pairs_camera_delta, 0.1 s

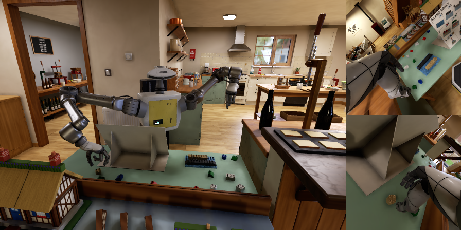R -419 270 999, 0 95 31, 98 -6 18, 52, tips 13 16 134, 26 84 135, 7 85 135, -11 43 71. L 365 -63 1175, -1 95 31, 37 -28 88, 34, tips 13 -16 134, 16 -85 135, 7 -47 80, -11 -44 71. Base. Camera 637, 0 -95 -30

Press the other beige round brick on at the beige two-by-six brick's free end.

R: position x=-7 y=+19 z=+10 rotation rx=+0.0 ry=-1.1 rz=+0.1 thumb thumb_x=+0 thumb_y=+0 thumb_z=+0 middle middle_x=+0 middle_y=+0 middle_z=+0 ring ring_x=+0 ring_y=+0 ring_z=+0 | L: grip=-1 thumb thumb_x=+0 thumb_y=+0 thumb_z=+0 index index_x=+0 index_y=+0 index_z=+0 middle middle_x=+0 middle_y=+0 middle_z=+0 ring ring_x=+0 ring_y=+0 ring_z=-1 | base forward=+0 left=+0 turn_left=+0.0
